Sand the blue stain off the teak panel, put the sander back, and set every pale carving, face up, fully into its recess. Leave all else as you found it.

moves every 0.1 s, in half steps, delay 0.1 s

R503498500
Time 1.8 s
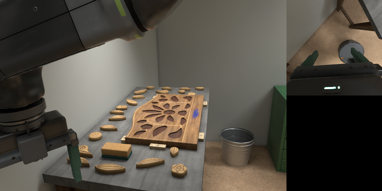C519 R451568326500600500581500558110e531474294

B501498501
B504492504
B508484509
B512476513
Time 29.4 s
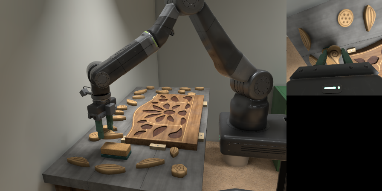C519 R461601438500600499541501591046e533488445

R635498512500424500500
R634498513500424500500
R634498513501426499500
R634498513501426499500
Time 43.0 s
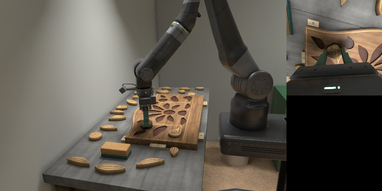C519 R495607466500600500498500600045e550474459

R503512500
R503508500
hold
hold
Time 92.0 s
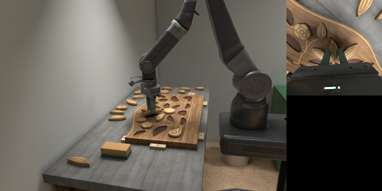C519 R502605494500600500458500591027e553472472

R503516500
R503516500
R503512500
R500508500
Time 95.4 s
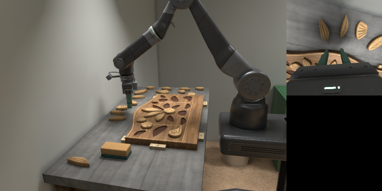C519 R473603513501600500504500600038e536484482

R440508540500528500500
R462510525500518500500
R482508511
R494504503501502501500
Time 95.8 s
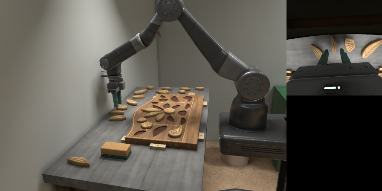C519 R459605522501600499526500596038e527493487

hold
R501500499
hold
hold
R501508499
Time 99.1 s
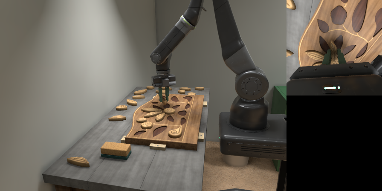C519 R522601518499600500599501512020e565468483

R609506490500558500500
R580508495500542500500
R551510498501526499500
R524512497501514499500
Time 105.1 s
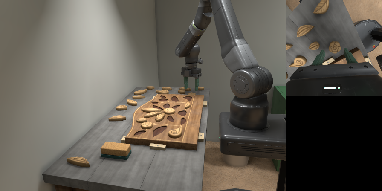C519 R564606573499600500569500428063e576475516

R500498497
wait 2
R501498499501494499500
R501498499501488499500
R501498499500480500500
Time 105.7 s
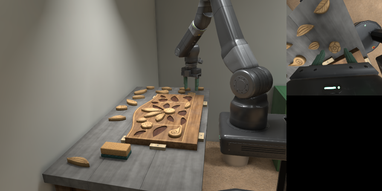C519 R564606573500600500571500430063e576475515

R501500499500474500500
R504504498500476500500
R503508497500480500500
R501516499500488500500
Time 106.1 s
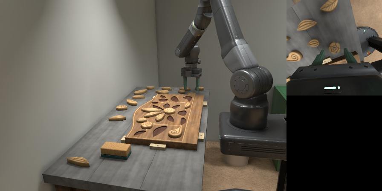C519 R565606573500600500582500443063e576475516

R500524497
R500528497
R500528497
R501522499
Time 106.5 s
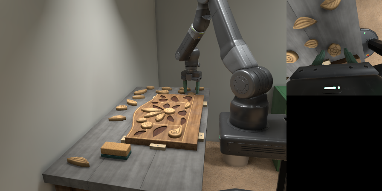C519 R565612573500600500584500446063e575477519

R501516499500500500474
hold
hold
hold
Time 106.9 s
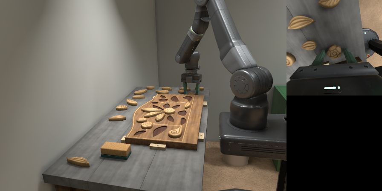C519 R565615573500600500584500446063e573479522

hold
hold
hold
R500492497500500500491
R500482497
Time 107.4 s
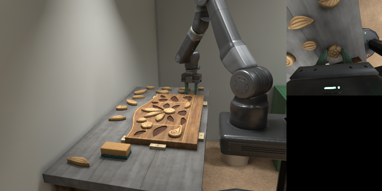C519 R565615573500600500584500446045e573479521

R500468497
R499458499500502500500
R488454492500508500500
R477456484500516500500
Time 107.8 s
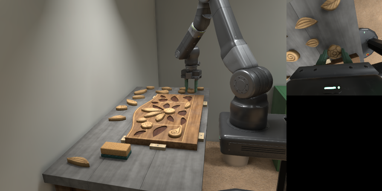C519 R564608573500600500583500444045e575476517

R455466470500528500500
R433480458500540500500
R415490447500552500500
R407496442500558500500
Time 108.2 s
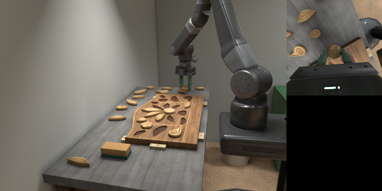C519 R553602566500600500567500426045e574473509

R404498440500560500500
R402498438500562503500
R409502442500558503500
R418506447499552501500
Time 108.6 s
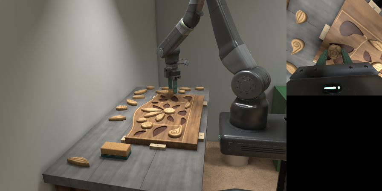C519 R532601553500600500529500404045e565473502

R437508459499540501500
R459510474500526500500
R480510487500514500500
R494508495
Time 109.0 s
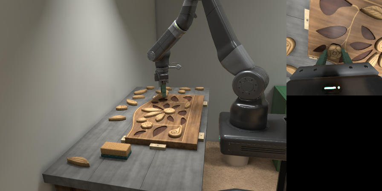C519 R520604545501600500503500400045e558475499

R500504497500502503500
R501500499
hold
hold
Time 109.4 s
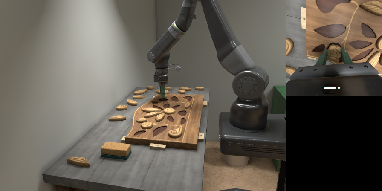C519 R519605545500600500502500400045e557475499

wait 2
R501502499
R501506499
R501510499
R501514499
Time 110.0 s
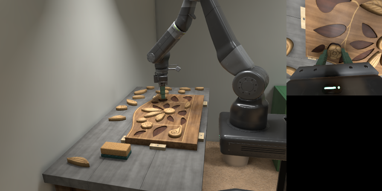C519 R519606545500600500502500400045e557475499

R501516499
R501514499
R501510499
R501510499
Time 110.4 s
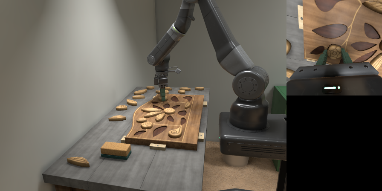C519 R520609545499600500502500400045e555477500

R501504499501500499500
hold
hold
R501498499
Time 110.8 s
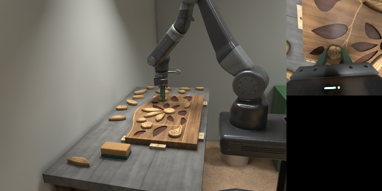C519 R520609545500600500502500400045e554477501

hold
hold
hold
R501498499500500500510
R501498499500500500507
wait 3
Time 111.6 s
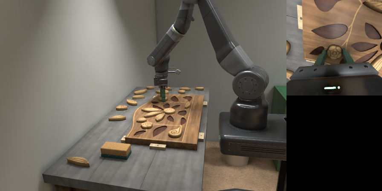C519 R520609545500600500502500400052e554477501

R501496499
R501492499
R500482503
R502474510500502500511
R506474529500504500500
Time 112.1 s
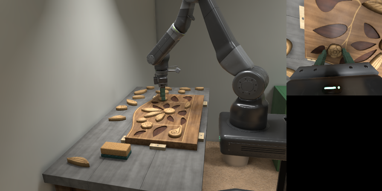C519 R519607546500600500502500400052e555477500

R511478553500508500500
R514484580500512500500
R516492601500514500500
R518498611500514500500
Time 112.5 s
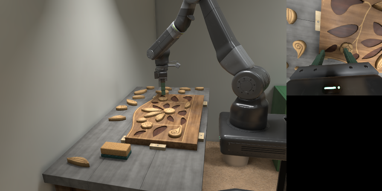C519 R522603559500600500495500400063e558477504

R518500614500516500500
R518502608501516501500
R517504597503514500500
R512506573503510500500
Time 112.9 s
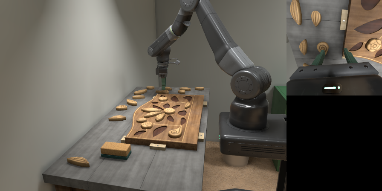C519 R525603584500600499483499401063e558484519

R508508548501506501500
R504508522500504500500
R502506507
R500502500
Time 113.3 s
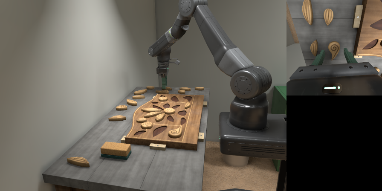C519 R526605593500600499479499402063e557490526

hold
hold
R501508496
R503518497
R503528497
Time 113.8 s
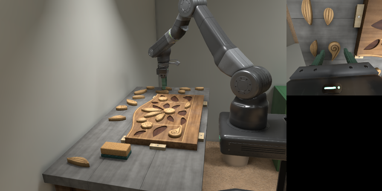C519 R526607593500600500479500402063e557490527

R503534497501502501500
R501532496
R503522497500500500474
R501510499
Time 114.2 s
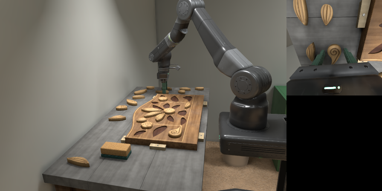C519 R527614593500600500478500402063e555493529

hold
hold
hold
hold
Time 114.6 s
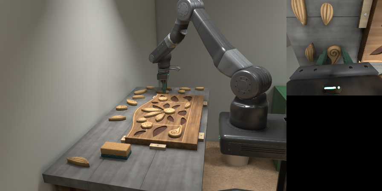C519 R527615593500600500478500402047e555494530

hold
R501490499
R501478499
R501464496
R503456494500498500500
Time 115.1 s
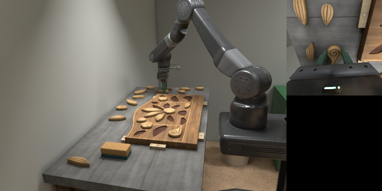C519 R527613593500600500478500402046e555493529

R507454490500490500500
R510456482500480500500
R517466469500462500500
R526480456500446500500
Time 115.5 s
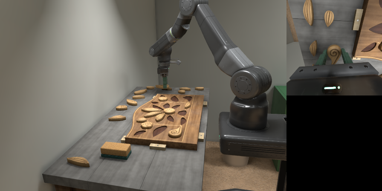C519 R528604591500600500486500401046e558488524

R533492449500436500500
R534496445500430500500
R535498440500428500500
R537498442500428500500
